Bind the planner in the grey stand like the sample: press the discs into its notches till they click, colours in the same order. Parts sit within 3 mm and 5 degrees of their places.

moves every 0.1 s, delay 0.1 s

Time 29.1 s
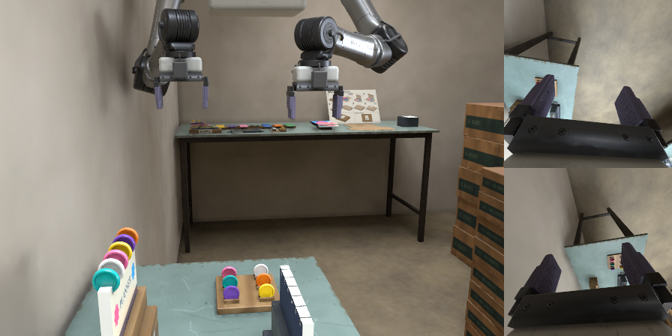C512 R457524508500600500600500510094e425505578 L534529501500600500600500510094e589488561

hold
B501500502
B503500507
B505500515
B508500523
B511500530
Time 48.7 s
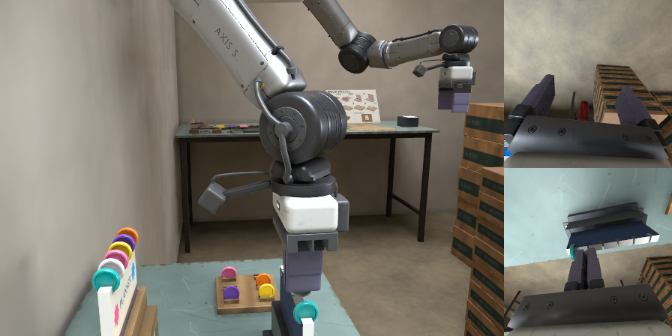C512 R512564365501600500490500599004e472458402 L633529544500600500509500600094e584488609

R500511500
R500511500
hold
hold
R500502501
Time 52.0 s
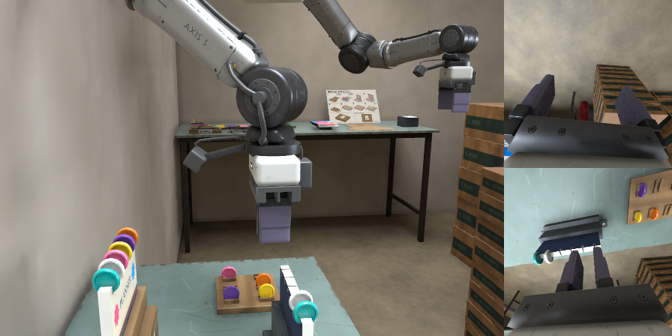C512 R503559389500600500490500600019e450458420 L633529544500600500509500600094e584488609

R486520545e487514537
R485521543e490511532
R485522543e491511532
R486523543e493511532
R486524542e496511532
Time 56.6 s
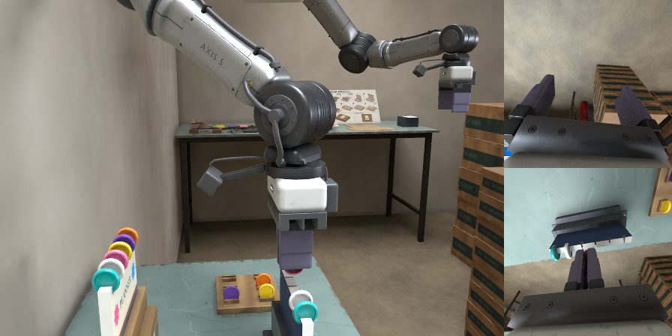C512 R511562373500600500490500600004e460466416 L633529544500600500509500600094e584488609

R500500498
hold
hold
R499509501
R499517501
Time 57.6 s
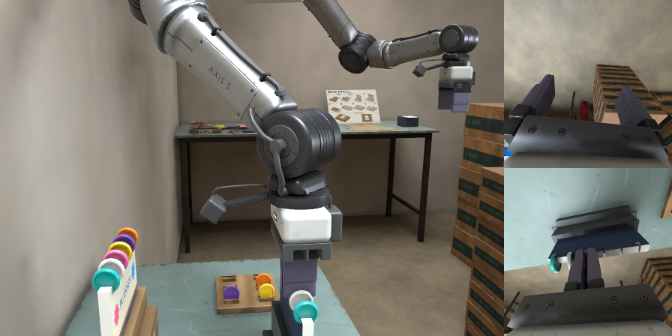C512 R511570372500600500490500600004e466472416 L633529544500600500509500600094e584488609

R499507501
R499502501
R500497501
R500496501
hold
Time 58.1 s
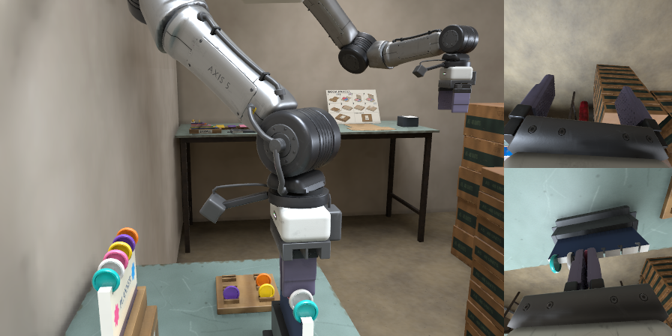C512 R511569372500600500490500600004e465472416 L633530544500600500509500600094e584488609

hold
hold
R500501500
R500504499500500500510
hold
R500501500
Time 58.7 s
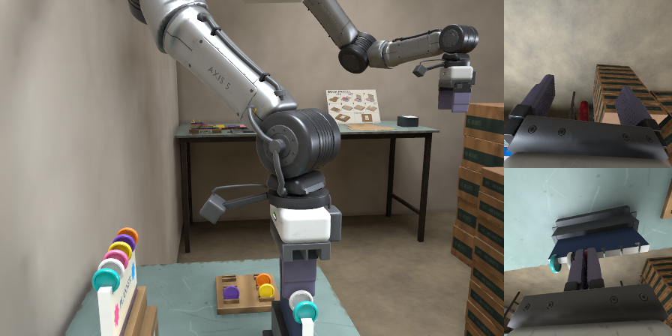C512 R511570372500600500490500600004e466472416 L633529544500600500509500600094e584488609

hold
R500499500
R500493500
R500486500
R500481502
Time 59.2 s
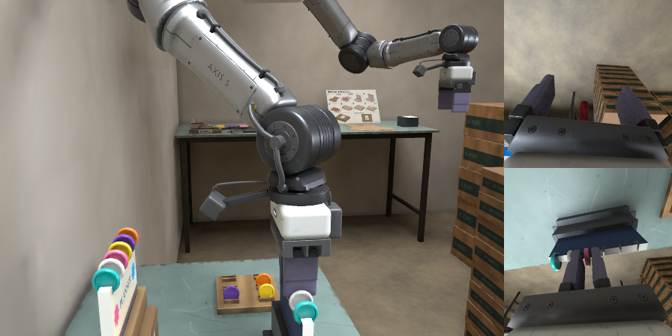C512 R511568372500600500491500600014e465471416 L633529544500600500509500600094e584488609

R499479506500500500505
R497482519
R495488534
R493500543
R493511544
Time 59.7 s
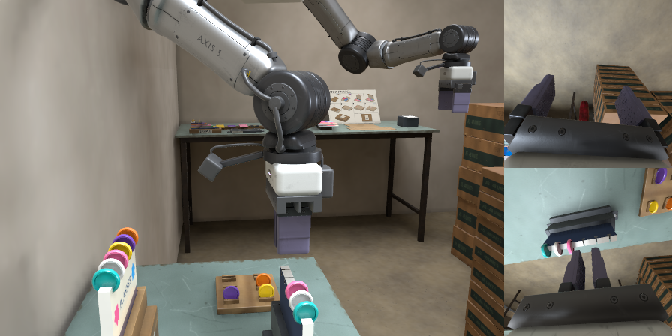C512 R509559382500600500491501600018e456464418 L633529544500600500509500600094e584488609

R494520543
R494524541
R494527539
R495529537e498520527
R495530536e501521528
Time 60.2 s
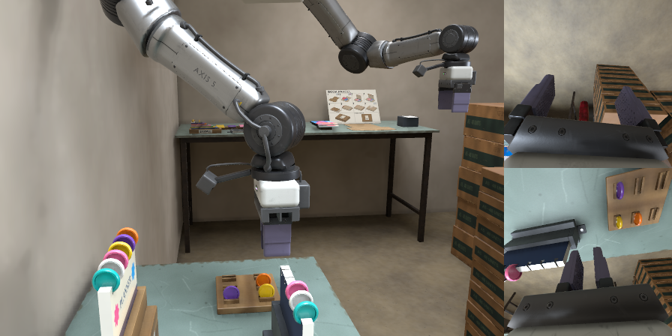C512 R506571405500600500491500600019e450470431 L633529544500600500509500600094e584488609

R495530534e503519526
R496526528e504516521
R497520521e504512515
R498510511e502506508
R500503503e501502503
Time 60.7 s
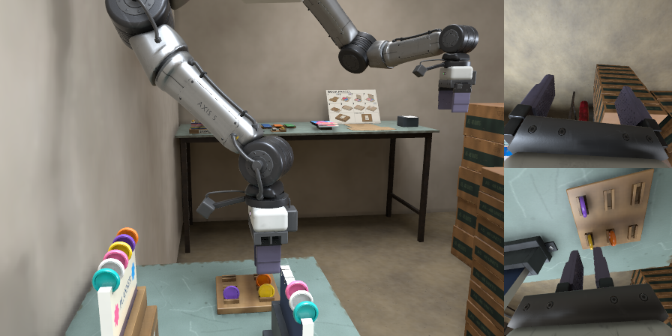C512 R504585420500600500490500600019e452480444 L633529544500600500509500600094e584488609

Re500501500
hold
R499502500
R500517499
R500531500
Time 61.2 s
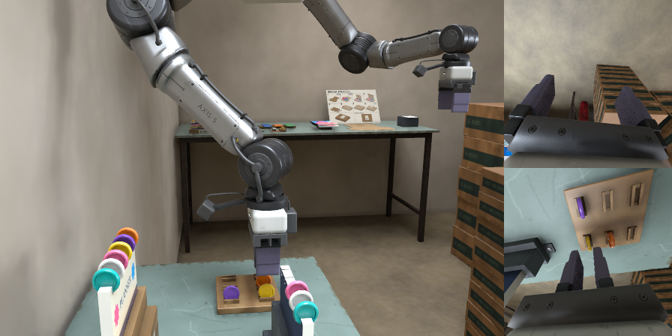C512 R504585420500600500490500600019e452480444 L633529544500600500509500600094e584488609

R501526501
R500513500
hold
hold
R500500500500500500481
hold
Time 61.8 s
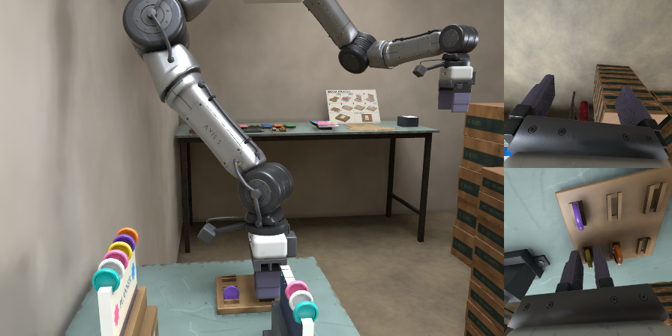C512 R504596420500600500491500600019e458486445 L633529544500600500509500600094e584488609

hold
hold
hold
hold
R500498500
